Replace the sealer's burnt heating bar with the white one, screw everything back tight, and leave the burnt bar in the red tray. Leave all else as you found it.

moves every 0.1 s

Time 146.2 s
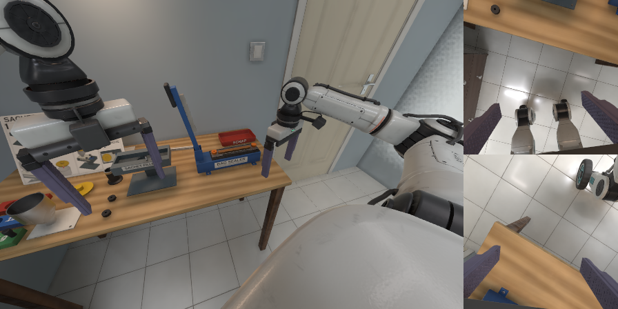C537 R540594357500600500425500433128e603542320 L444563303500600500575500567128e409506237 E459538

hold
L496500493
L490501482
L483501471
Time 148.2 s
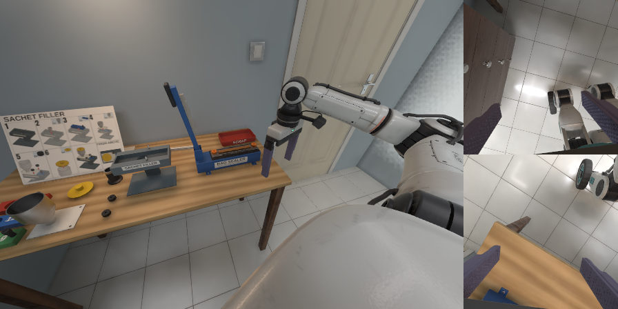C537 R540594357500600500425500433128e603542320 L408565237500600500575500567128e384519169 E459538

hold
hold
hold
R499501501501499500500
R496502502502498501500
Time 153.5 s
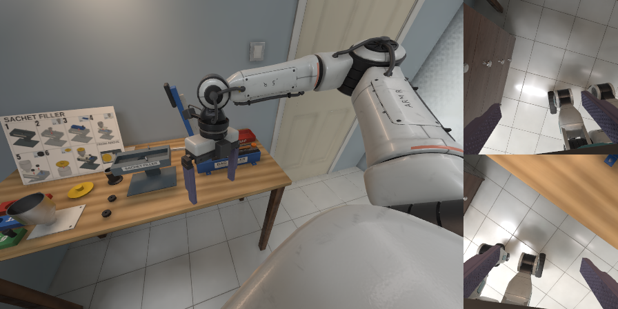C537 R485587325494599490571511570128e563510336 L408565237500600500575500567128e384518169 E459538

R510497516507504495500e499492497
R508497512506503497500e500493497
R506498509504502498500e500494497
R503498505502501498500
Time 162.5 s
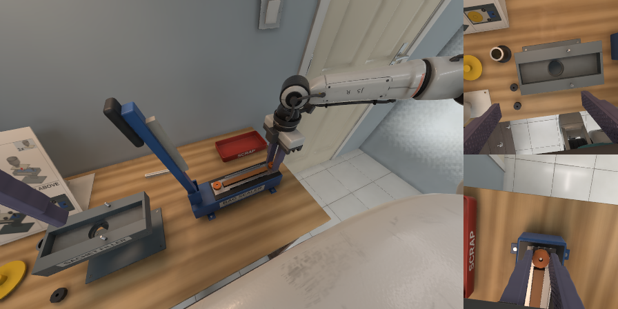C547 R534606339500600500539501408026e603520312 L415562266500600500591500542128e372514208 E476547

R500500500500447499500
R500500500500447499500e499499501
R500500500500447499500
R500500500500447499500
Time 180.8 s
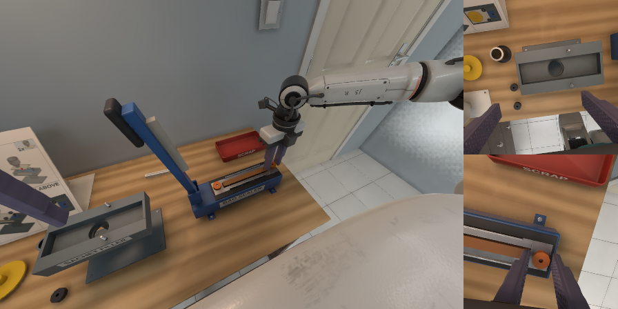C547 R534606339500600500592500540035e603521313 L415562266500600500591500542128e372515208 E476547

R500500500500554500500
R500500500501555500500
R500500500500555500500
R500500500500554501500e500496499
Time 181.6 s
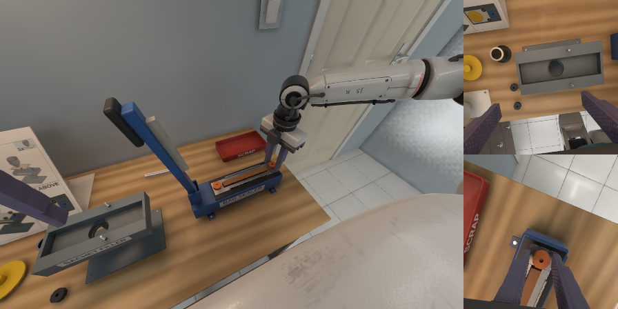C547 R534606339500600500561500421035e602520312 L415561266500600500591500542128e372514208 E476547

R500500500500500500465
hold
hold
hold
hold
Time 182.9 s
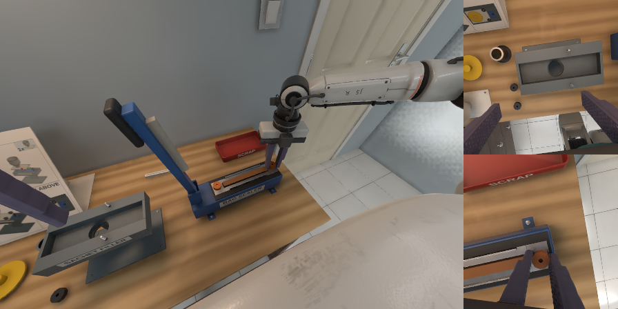C547 R534606339500600500599500516027e603521313 L415562266500600500591500542128e372515208 E476547

R499500500500446500500e500499500
R499500500500446500500
R500500500500445500500
R500500500501445500500
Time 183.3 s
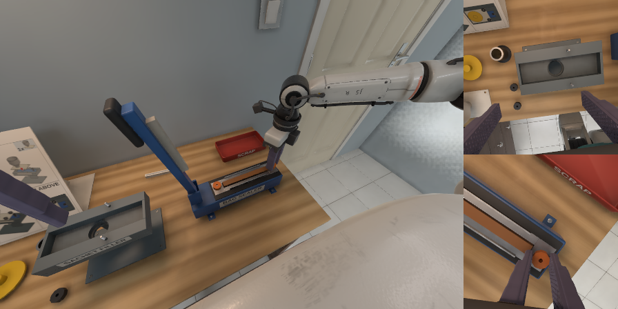C547 R534606339500600500563500578027e603521312 L415562266500600500591500542128e372515208 E476547

R500500500501446500500e499499500
R499500500501446500500
R499500500501445499500
R500500500501445500500
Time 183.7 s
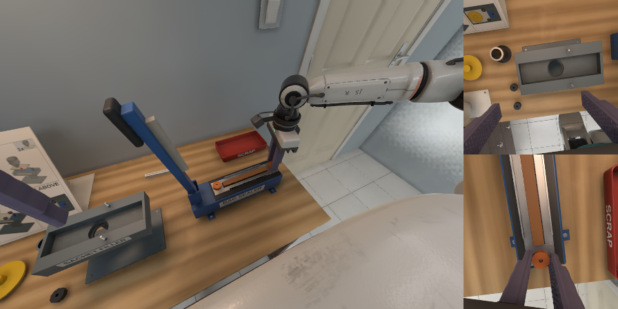C547 R534606339500600500475500597027e603521313 L415561266500600500591500542128e372515208 E476547

R500500500500445500500e500500500
R500500500500446500500
R499500500500446500500
R499500500500445500500e500499500
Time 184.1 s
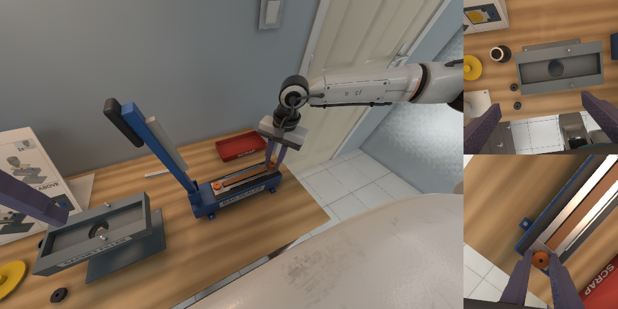C547 R534606339500600500417500556027e603522313 L415562266500600500591500542128e372515208 E476547

R499501500500445500500
R500501500500446500500
R500501500500446500500
R499501500500445500500e500499500
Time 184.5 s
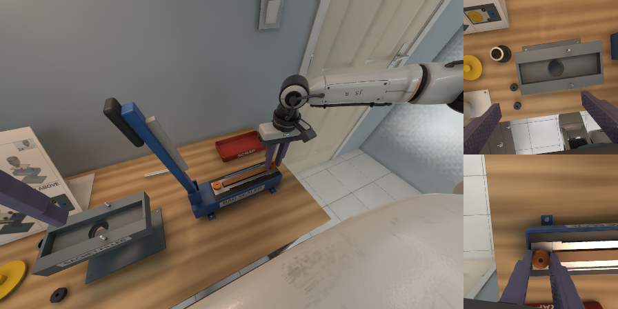C547 R534606339500600500406500466027e603523313 L415561266500600500591500542128e372514208 E476547

R499501500500445500500
R499501500500450500510
R499501500500469500508
R499501500500489500500
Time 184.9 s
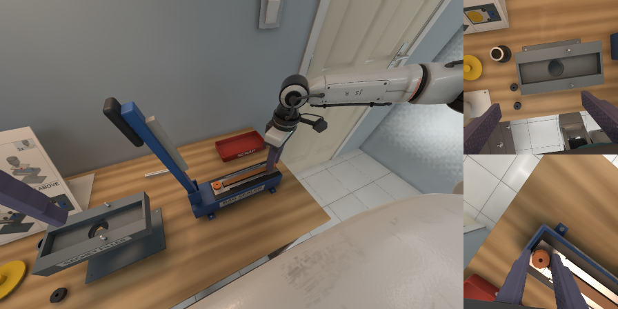C547 R534606339500600500441500419037e603523313 L415561266500600500591500542128e372514208 E476547

hold
hold
hold
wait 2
R501500500500523500500
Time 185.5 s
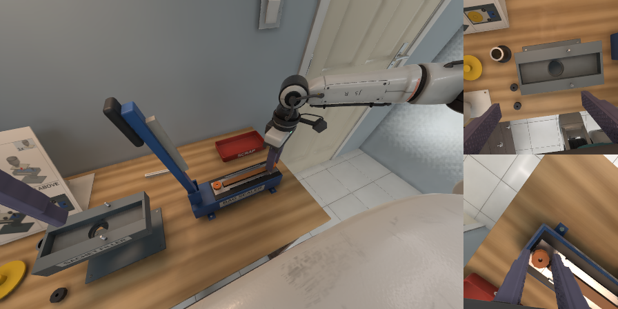C547 R534606339500600500437500422035e603523313 L415561266500600500591500542128e372514208 E476547

R501500500500546500500e499496500
R500500500500554500500
R499499500500554500500
R500500500500554500500
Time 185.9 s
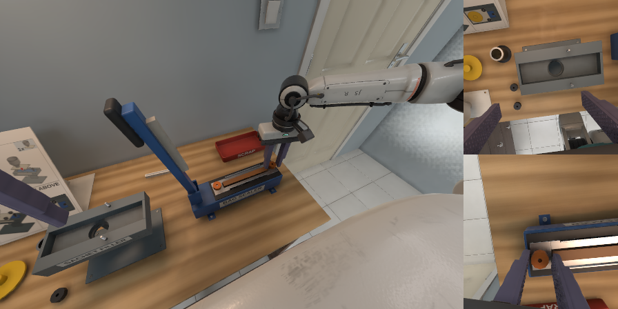C547 R534606339500600500400500492035e603522313 L415562266500600500591500542128e372515208 E476547

R501500500500555500500e499498500
R500500500500555500500
R500500501501554500500
R500500500501554500500
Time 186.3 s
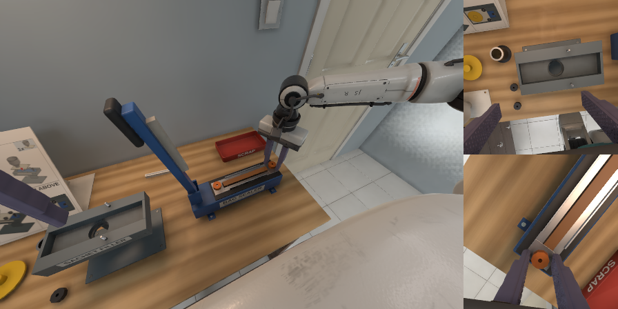C547 R534606339501600501427500569035e603522313 L415562266500600500591500542128e372515208 E476547

R500500500500555501500e501498499
R500500500500555501500
R500500500500554501500
R500500500500554500500e500498500
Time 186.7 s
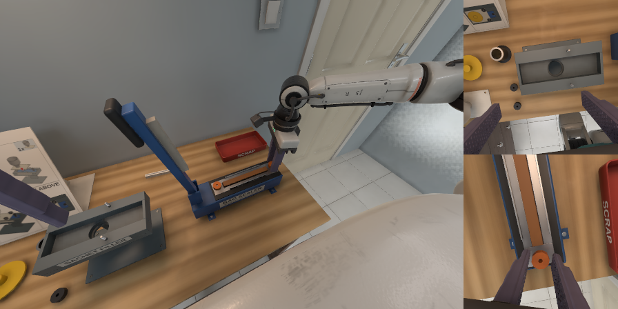C547 R535606339500600500502500600035e603522313 L415562266500600500591500542128e372515208 E476547

R500500500500554500500
R499500500500554500500
R500500500500555500500e499497500
R500500500500555500500
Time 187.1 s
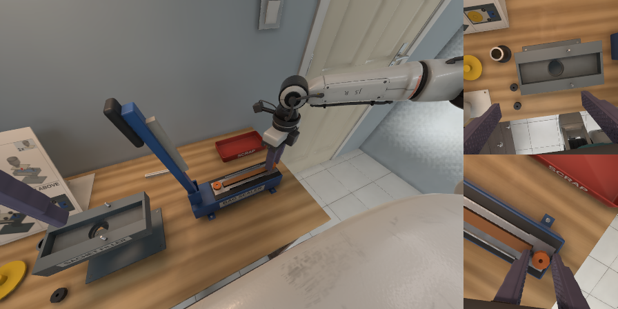C547 R534606339500600500575500566035e602521313 L415562266500600500591500542128e372514208 E476547

R500500500500554501500
R500500500500554500500
R500500500500554500500e499497500
R500500500500554500500
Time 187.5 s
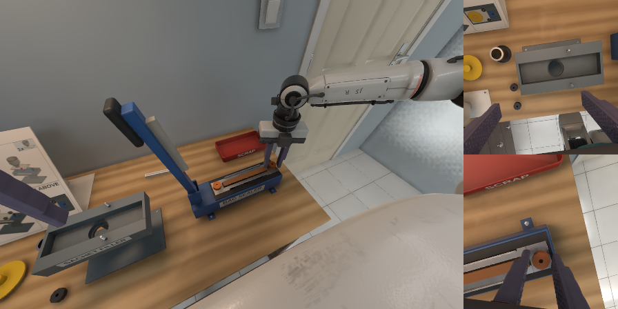C547 R534606339500600500599500489035e602520313 L415561266500600500591500542128e372514208 E476547

R500500500500555500500
R500500500500555500500
R500500500500550500500e499497500
R500500500500531500500
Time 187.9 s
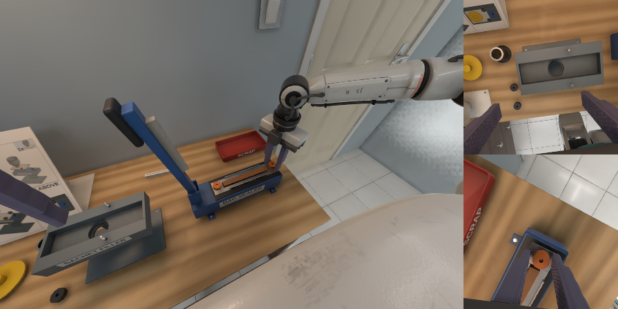C547 R534606339500600500564500424035e602520313 L415561266500600500591500542128e372515208 E476547

R500500500500511500500
hold
R500500500500500500465
hold
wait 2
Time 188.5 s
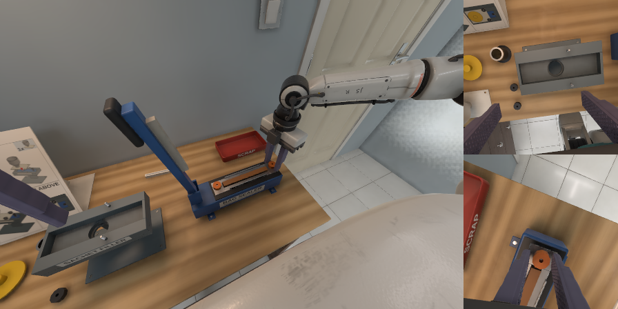C547 R534606339500600500561500421035e602520313 L415561266500600500591500542128e372515208 E476547

hold
hold
hold
R500498500
R500496500500496500500
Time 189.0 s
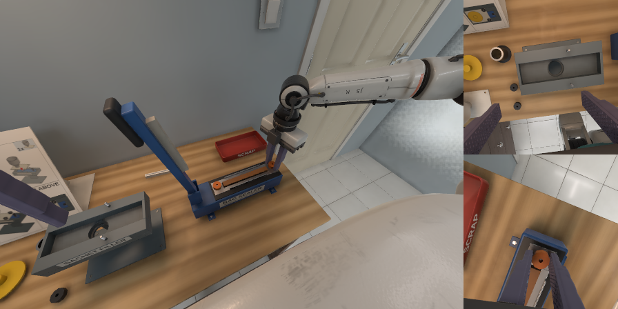C547 R534606339500600500562500421027e602520312 L415561266500600500591500542128e372514208 E476547

R500496500500477500500
R499496500501456500500
R499496500500447500500
R499496500500446500500e500498500
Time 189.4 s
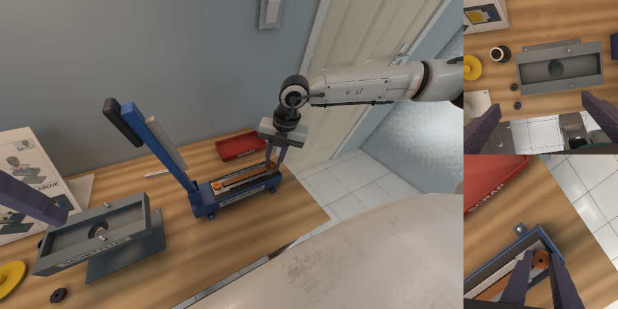C547 R534606339500600500597500475027e603521312 L415561266500600500591500542128e372514207 E476547

R500496500501446500500e500497499
R500496500501445500500e500497499
R499496500500445500500
R499496500500446500500
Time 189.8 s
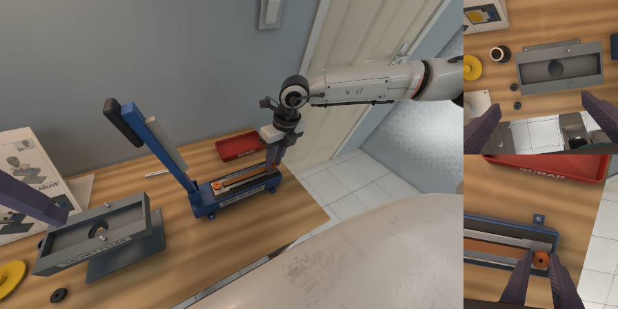C547 R534606339500600500589500545027e602520312 L415561266500600500591500542128e372514207 E476547

R499496500501446500500
R499496500501445500500
R499496500500445500500e500499500
R499496500500446500500e499497500
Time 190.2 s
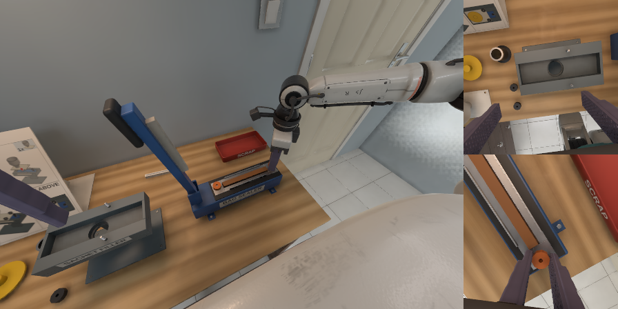C547 R534606339500600500516500599027e603522312 L415562266500600500591500542128e372515207 E476547

R499496500501446500500e501499499
R499496500500445500500e502500499
R499496500500445500500
R499497500501445500500
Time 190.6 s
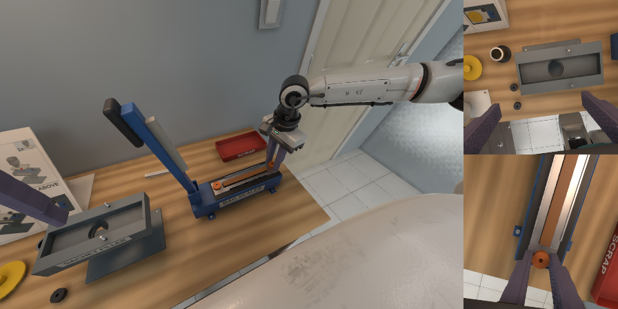C547 R534606339500600500438500578027e603522312 L415562266500600500591500542128e372515207 E476547

R499497500500446500500e500499500
R499497500500446500500
R499497500500445500500
R499497500500445500500
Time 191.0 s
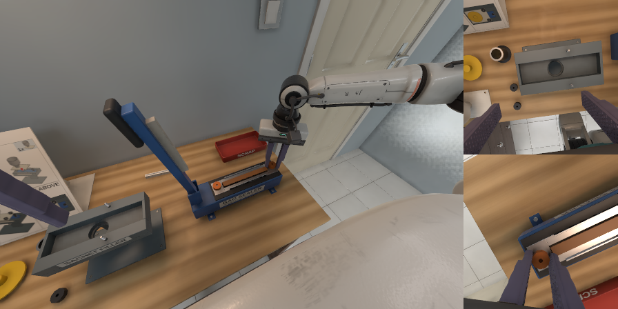C547 R534606339500600500401500517027e603523313 L415562266500600500591500542128e372515207 E476547

R499497500500446500500e501497499
R499497500500446500500
R499497500501445500500
R500497500501449500500
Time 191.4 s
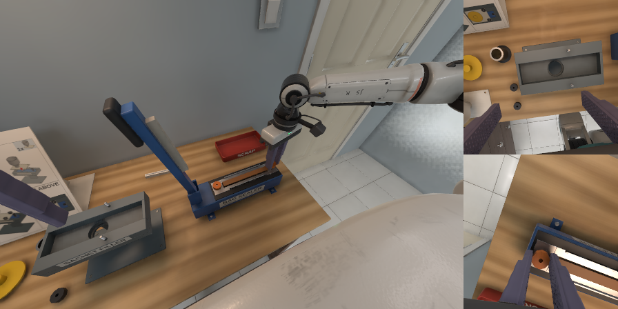C547 R534605339500600501427500431027e603523312 L415561266500600500591500542128e372515208 E476547

R500499500500469500500
hold
R500501500500498500500
hold
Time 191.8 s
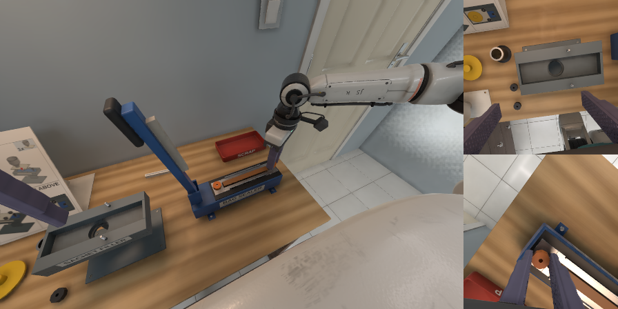C547 R534605339500600500441500419027e603523312 L415561266500600500591500542128e372515208 E476547

hold
R500495501
R500490502500503500500
R499490507500517500500e497493501
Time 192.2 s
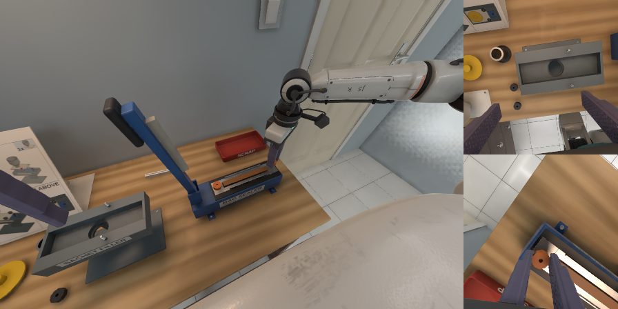C547 R534602340500600501437500422027e603522312 L415561266500600500591500542128e372515208 E476547

R498494512500532500500e495493503
R498497514500542500500e492496505
R498499514500547500500e492497505
R498499514500549500500e492497505
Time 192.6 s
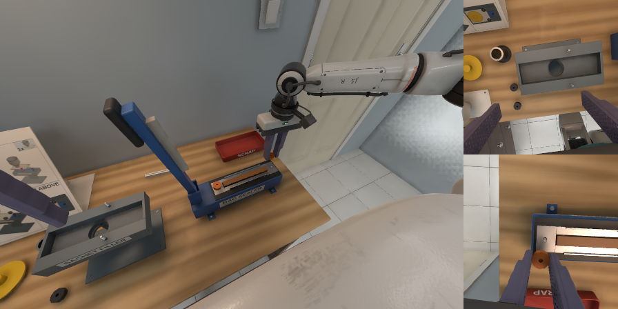C547 R533601346500600500403500477027e600520314 L415562266500600500591500542128e372515208 E476547

R498499514500549501500e493497504
R498500514500548501500
R498500515500549500500
R498500515500549500500
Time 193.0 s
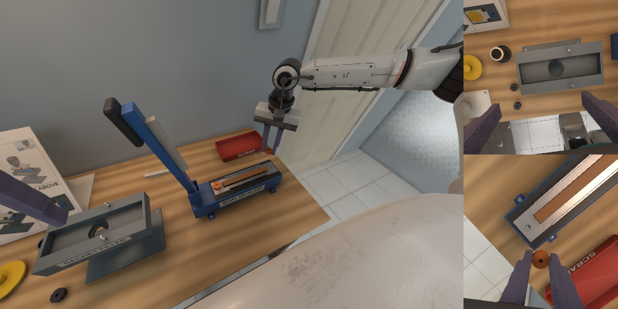C547 R532601352500600500413500549027e597519316 L415561266500600500591500542128e372515208 E476547

R498500514501549500500
R498501514501549500500e492496504
R498503514501549501500e490495505
R498504514501549501500
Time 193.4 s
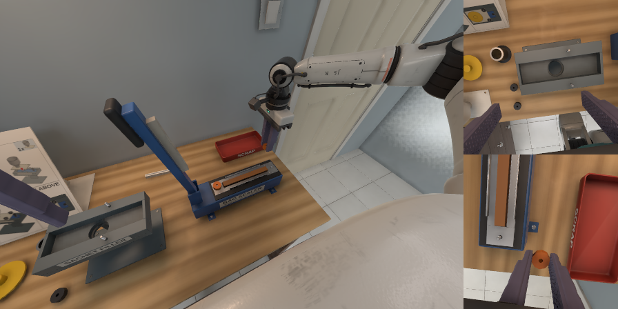C547 R531602358500600501470499595027e593518318 L415562266500600500591500542128e372515208 E476547

R498507512500549501500
R498510510500549500500
R499511507500548500500e492500504
R500513504500549500500e494500503
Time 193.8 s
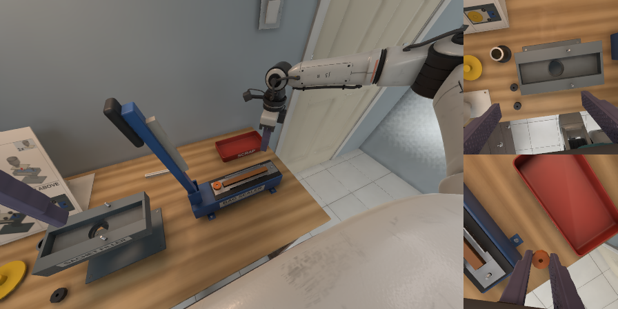C547 R531606362500600500543500590027e590519320 L415562266500600500591500542128e372514208 E476547

R500514502501549501500e495501503
R500515500501547501500
R500515500500543500500
R500519500500527500500e499514503
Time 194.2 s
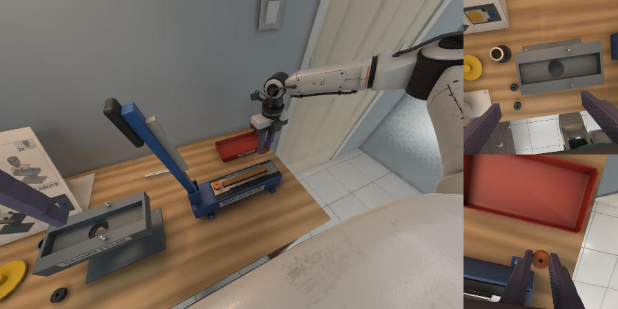C547 R530613363500600500590500544027e588520321 L415562266500600500591500542128e372515208 E476547

R500522500e500517503
R501522500
R500520500
R500516500500500500500
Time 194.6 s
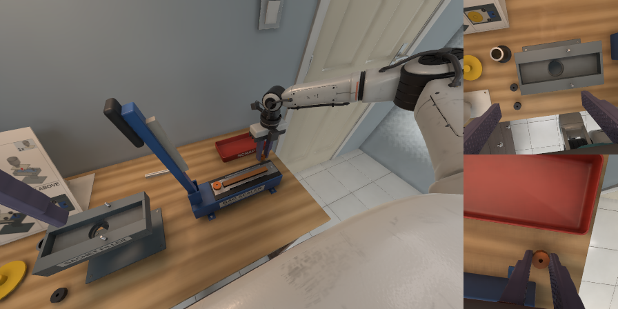C547 R531623363500600501591500542027e587526322 L415562266500600500591500542128e372515208 E476547

R500511501500500500513
R500506500
R500501500500500500500
hold
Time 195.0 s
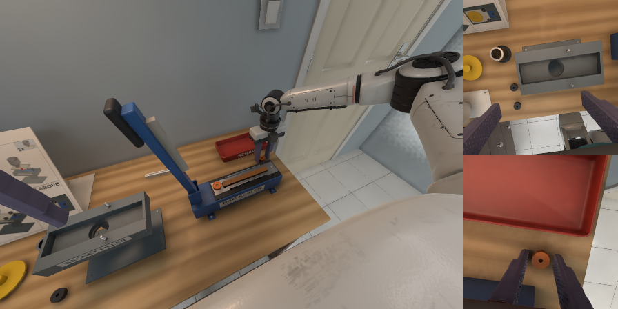C547 R531625363500600500591500541040e587527323 L415562266500600500591500542128e372515208 E476547

hold
hold
R499487500500503500497
R499473500500508500500
R500461499499520501500
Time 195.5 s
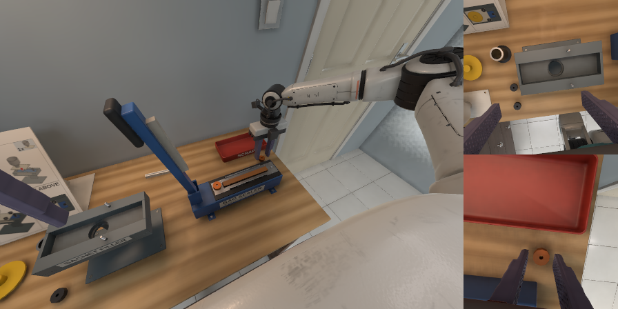C547 R530619363500600501593500536040e588525322 L415562266500600500591500542128e372515208 E476547

R499456498499532501500
R492457491499538501500e502479495
R483463482499540500500
R473477473498541500500
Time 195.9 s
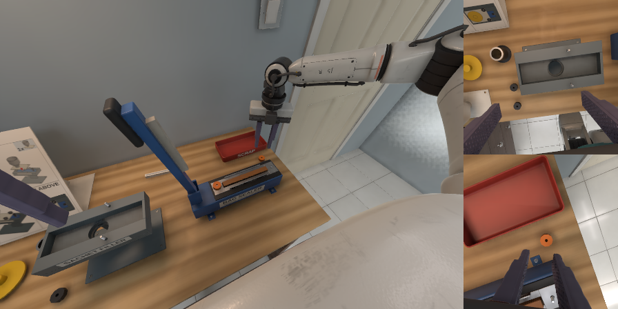C547 R528603360498600500600502490037e590516319 L415562266500600500591500542128e372515208 E476547

R466492466498541501500
R464499464498541501500
R464500463498541501500e478487505
R464500463498541501500
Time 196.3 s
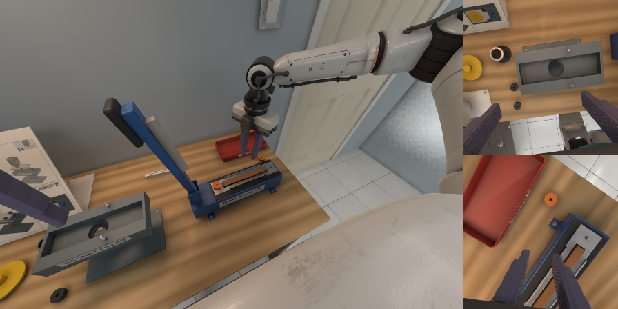C547 R511599343497600500570502428037e582511321 L415561266500600500591500542128e372514208 E476547

R464500464498540501500
R464500464498534501500
R465501465498526500500
R468502468498514500500
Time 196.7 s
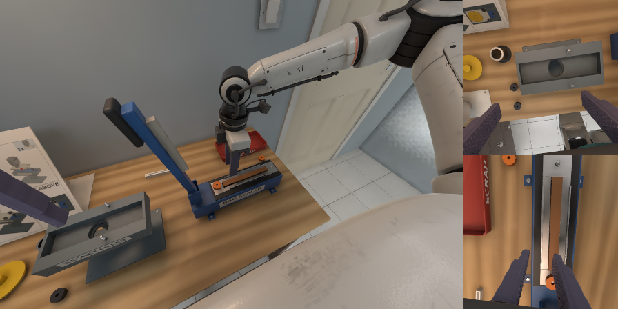C547 R496599327497600499526500403037e569506323 L415561266500600500591500542128e372514208 E476547

R473503472499505501500e468482497
R481507480e468474491
R488509488e473478490
R494507495e485489494
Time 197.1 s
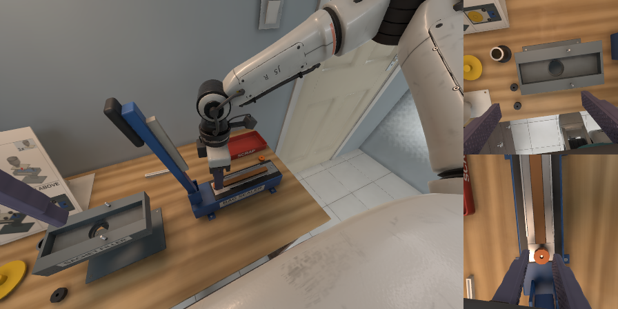C547 R488601318496600499522500402037e555498320 L415562266500600500591500542128e372515208 E476547

hold
hold
hold
R500504500
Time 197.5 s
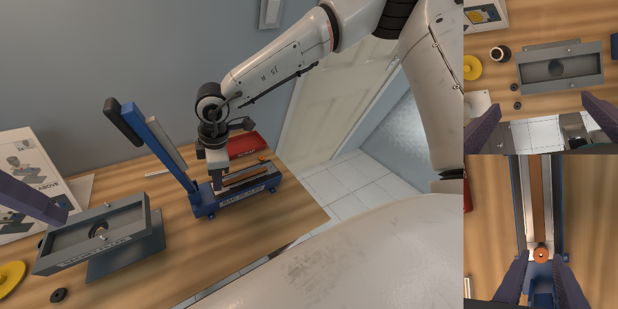C547 R487602317496600499522500402037e554497320 L415561266500600500591500542128e372514208 E476547

R500508500
R501509500
R501508500
R500504500499499500500
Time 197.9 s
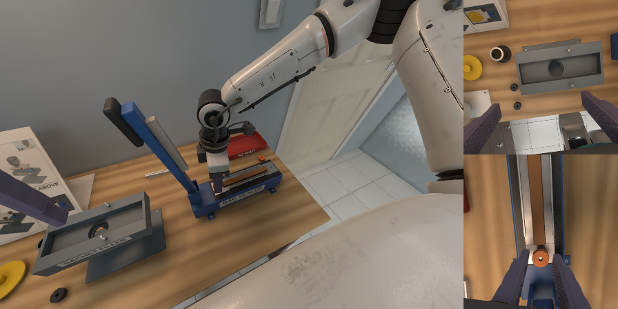C547 R487606317496600498522499402037e553498320 L415561266500600500591500542128e372514208 E476547

hold
R500500500500500500500
R500500500500500500463
hold
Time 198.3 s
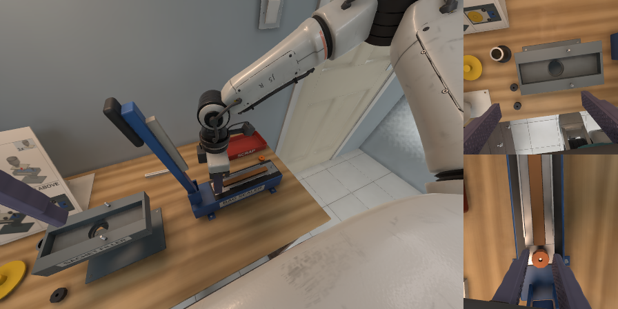C547 R487606317496600498522499403037e553499321 L415561266500600500591500542128e372514208 E476547

hold
hold
hold
hold
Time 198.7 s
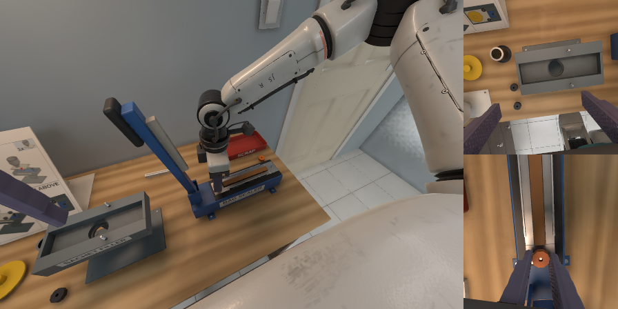C547 R487606317496600497522498403027e553499321 L415561266500600500591500542128e372514208 E476547

R500500500501497500500
R500500500501478500500
R500500500502457501500
R500501500503448502500e505508504
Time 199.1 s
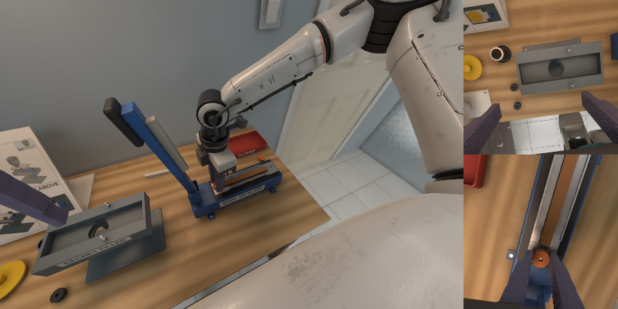C547 R487606317496600497561500421027e555501322 L415561266500600500591500542128e372514208 E476547

R500501500503446502500
R500500500503446502500
R500500500503446502500
R500500500503446502500
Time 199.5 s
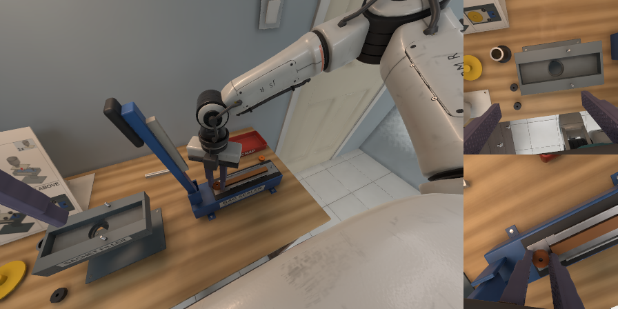C547 R487606317497600498600503492027e556506324 L415562266500600500591500542128e372515208 E476547

R500500500503446502500e506508503
R500500500502446503500
R500501500502446502500e505506502
R500501500502447502500
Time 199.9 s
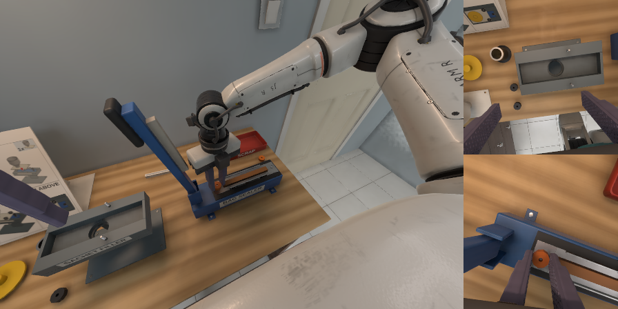C547 R487606317497600498574504567026e558509325 L415562266500600500591500542128e372515208 E476547

R500501500502447502500
R500501500501446501500
R500501500501450501510
R500501500501469501509e500501500
